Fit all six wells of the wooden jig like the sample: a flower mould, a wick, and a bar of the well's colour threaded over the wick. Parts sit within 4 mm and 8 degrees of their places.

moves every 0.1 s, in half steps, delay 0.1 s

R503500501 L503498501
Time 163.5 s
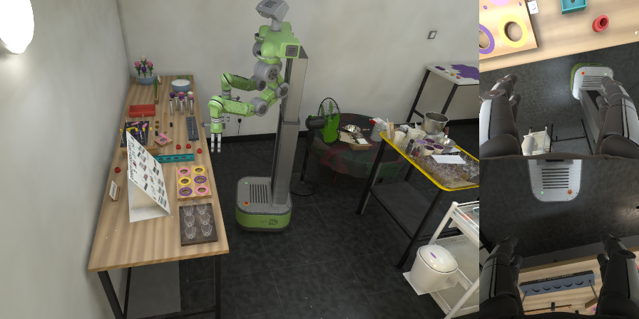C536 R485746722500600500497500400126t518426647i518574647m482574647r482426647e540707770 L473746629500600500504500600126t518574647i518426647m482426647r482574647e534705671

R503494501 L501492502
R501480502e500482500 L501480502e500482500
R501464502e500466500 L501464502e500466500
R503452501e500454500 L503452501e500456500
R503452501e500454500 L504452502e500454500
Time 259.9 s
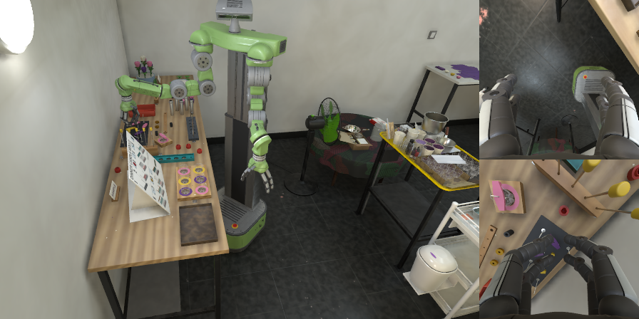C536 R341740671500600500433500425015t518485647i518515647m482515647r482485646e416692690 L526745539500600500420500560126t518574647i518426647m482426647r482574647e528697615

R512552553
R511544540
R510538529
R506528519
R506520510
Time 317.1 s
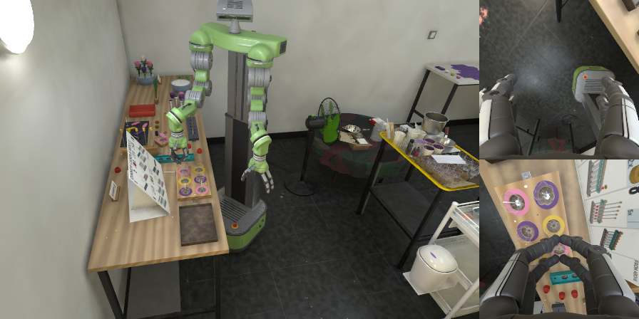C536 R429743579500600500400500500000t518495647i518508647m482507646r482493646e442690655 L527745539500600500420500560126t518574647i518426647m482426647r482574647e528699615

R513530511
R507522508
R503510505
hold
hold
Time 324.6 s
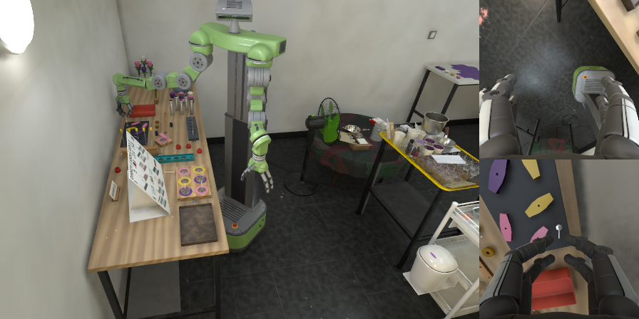C536 R310760736500600500400500503015t518484647i518515647m482516647r482485647e384687715 L526745539500600500420500560126t518574647i518426647m482426647r482574647e528699615

R502516499
hold
R504502500
hold
R503498501
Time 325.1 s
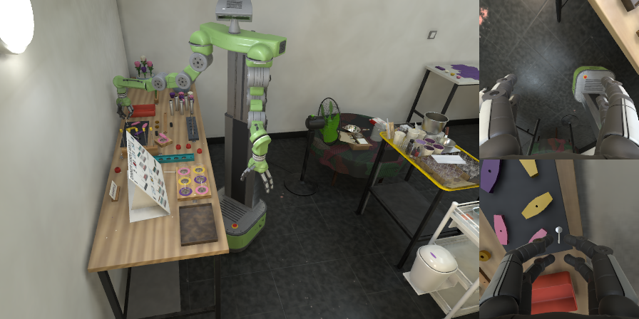C536 R310762736500600500400500503015t518484647i518515647m482516647r482485647e384688715 L526745539500600500420500560126t518574647i518426647m482426647r482574647e528699615

hold
hold
hold
R504498502
R503498505
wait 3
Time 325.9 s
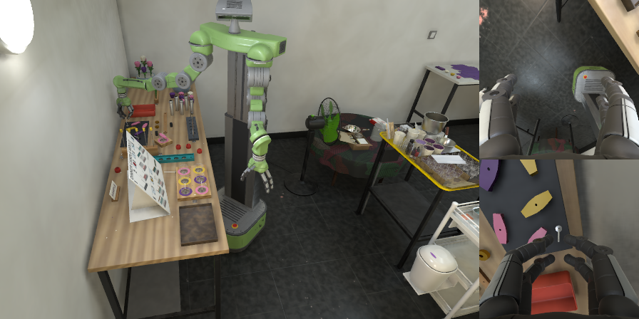C536 R310762737500600500400500503015t518484647i518515647m482516647r482485647e383687716 L526745539500600500420500560126t518574647i518426647m482426647r482574647e528699615

hold
R504496502
hold
R503498501
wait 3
Rt500506500i500495500m500495500r500506500
hold
Rt500506500i500495500m500495500r500506500
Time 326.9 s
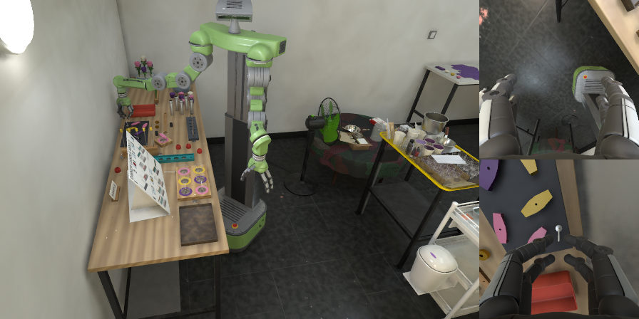C536 R310762737500600500400500503011t518487647i518514647m482514647r482487647e383687716 L526745539500600500420500560126t518574647i518426647m482426647r482574647e528699615

Rt500506500i500495500m500495500r500506500
Rt500505500i500495500m500495500r500506500
Rt500505500i500495500m500495500
Rt500502499i500498499m500499499r500502499
Ri500497498m500498498r500502498
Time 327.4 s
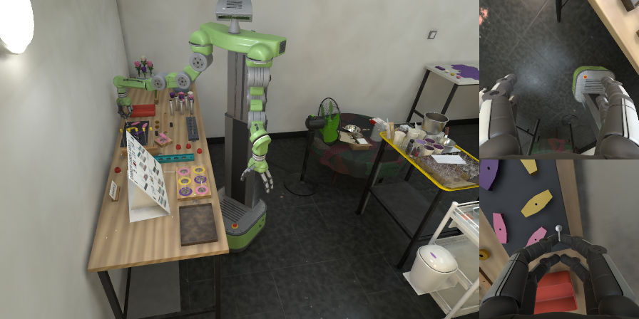C536 R310762737500600500400500503000t518494648i518509648m482508647r482494648e383687716 L526745539500600500420500560126t518574647i518426647m482426647r482574647e528699615

R503498501
hold
Rm500499500
hold
hold
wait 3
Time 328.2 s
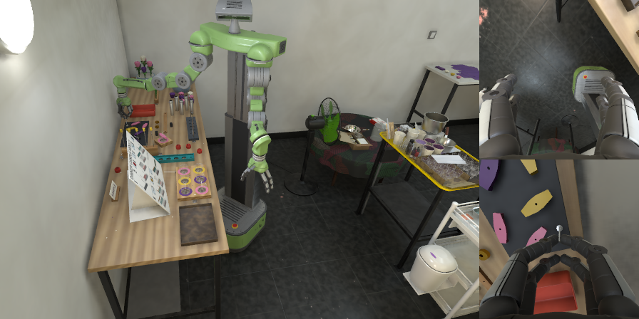C536 R310762737500600500400500504000t518493647i518508647m482508646r482494646e383687716 L526745539500600500420500560126t518574647i518426647m482426647r482574647e528699615

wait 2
Rt500501500i500499500m500499500r500501500
Rt500499500i500500501m500499500r500501500
Ri500501500m500501500r500499500
Rt500498500i500502500m500502500r500498500
Rt500498500i500503499m500503500r500497500
Rt500497500i500503500m500504500r500496500
Rt500493500i500506500m500507500r500493500
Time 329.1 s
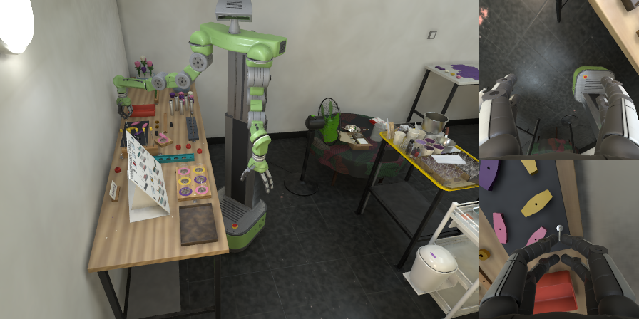C536 R310762737500600500400500503004t518491647i518511647m482510647r482492646e383687716 L526745539500600500420500560126t518574647i518426647m482426647r482574647e528699615

Ri500504500m500504500r500493500
Rm500503500
hold
hold
hold
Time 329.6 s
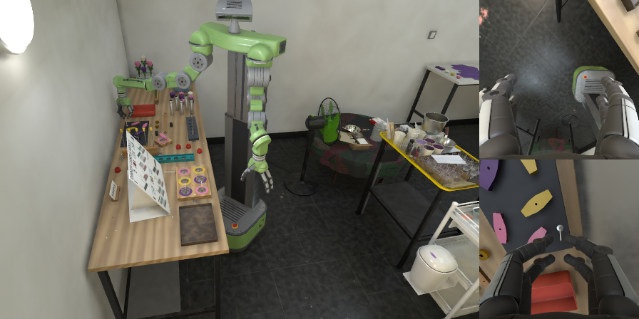C536 R310762737500600500400500503015t518484647i518515647m482515647r482484647e383687716 L526745539500600500420500560126t518574647i518426647m482426647r482574647e528699615

R502498499
R499498498
hold
hold
R502496499
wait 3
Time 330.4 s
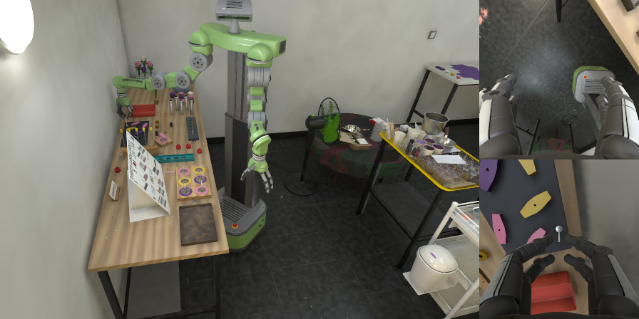C536 R309762736500600500400500504015t518484647i518515647m482515647r482484647e383687716 L526745539500600500420500560126t518574647i518426647m482426647r482574647e528699615

Rt500506499i500495500m500495500r500505500
hold
Rt500506500i500495500m500495500r500505500
Rt500505500i500495500m500495500r500505500
Rt500504500i500495500m500495500r500505500
Rt500505500i500495500m500495500r500505500
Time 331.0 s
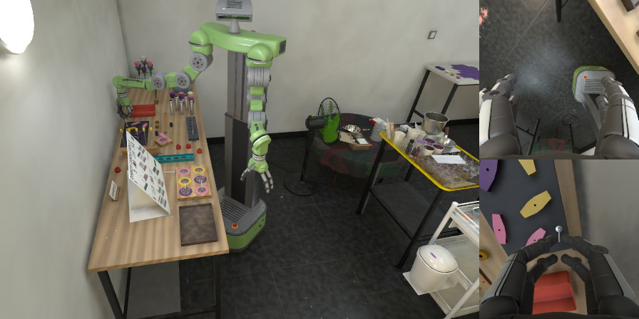C536 R309762736500600500400500504001t518492647i518509647m482509647r482491647e383687716 L526745539500600500420500560126t518574647i518426647m482426647r482574647e528699615

Rt500501499i500498499m500498499r500501499
Rt500501499i500497498r500501499
hold
hold
Ri500498499
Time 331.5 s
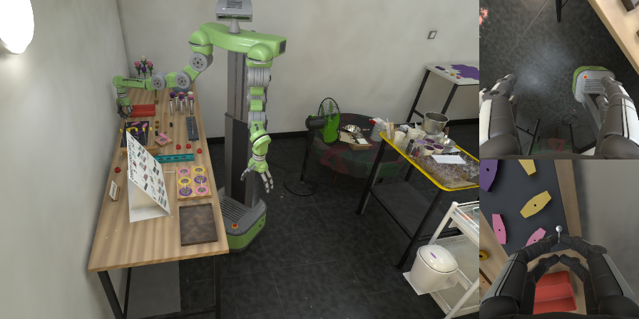C536 R309762736500600500400500504000t518492647i518508646m482507646r482493646e383687716 L526745539500600500420500560126t518574647i518426647m482426647r482574647e528699615

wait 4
R503498501
hold
hold
R503484501
R503468501
R504452500
R505440497
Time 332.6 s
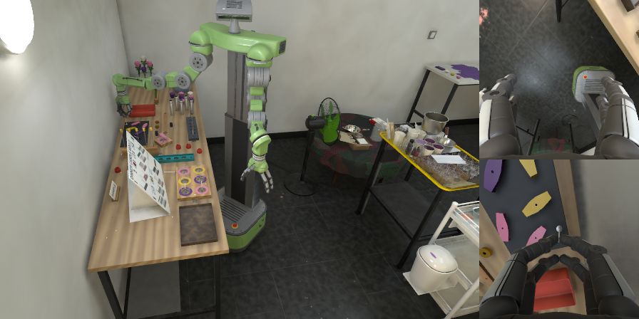C536 R309757737500600500400500503000t518492647i518508646m482507646r482493646e384685716 L526745539500600500420500560126t518574647i518426647m482426647r482574647e528699615

R509432488
R514430476
R524440454
R535450432
R542456416
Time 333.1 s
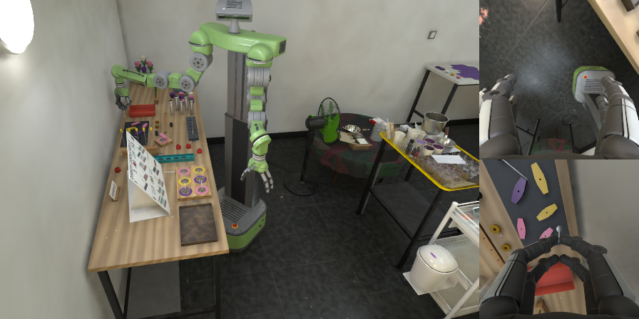C536 R314740727499600500400499503000t518492647i518508646m482507646r482493646e390683710 L526745539500600500420500560126t518574647i518426647m482426647r482574647e528699615

R543456411
R543456406
R540458406
R538458405
R535458404
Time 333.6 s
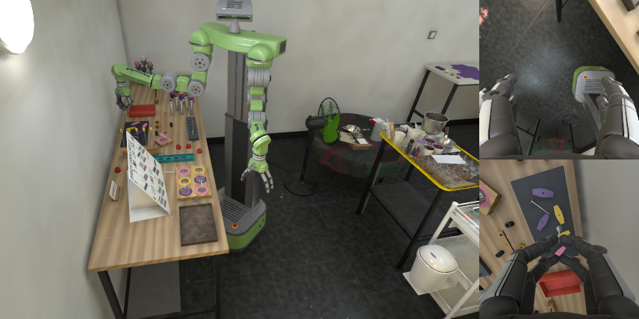C536 R324729702499600501400499503000t518492647i518508646m482507646r482493646e401681699 L526745539500600500420500560126t518574647i518426647m482426647r482574647e528699615

R530456403499498498500
R526456400
R523458399
R519458400
R517456401
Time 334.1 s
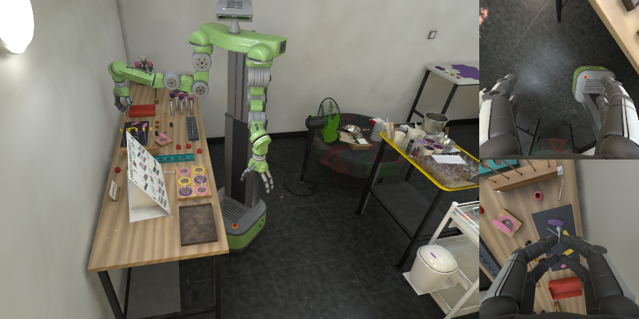C536 R331717676499600501400499503000t518492647i518508646m482507646r482493646e405673689 L526745539500600500420500560126t518574647i518426647m482426647r482574647e528699615

R515456402
R513458403
R512456401
R514456400499498498500
R515456402
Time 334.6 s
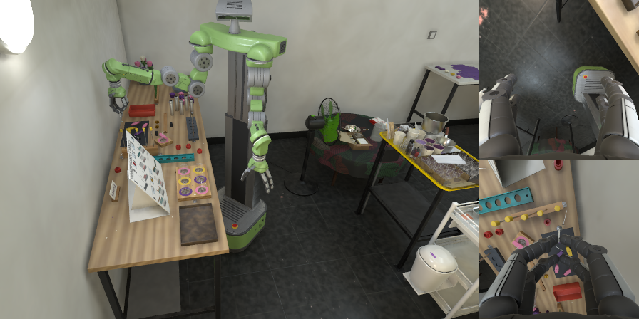C536 R334706649500600501400500502000t518492647i518508646m482507646r482493646e403662677 L526745539500600500420500560126t518574647i518426647m482426647r482574647e528699615

R518456402
R521456403
R524456405
R529456405
R533460405
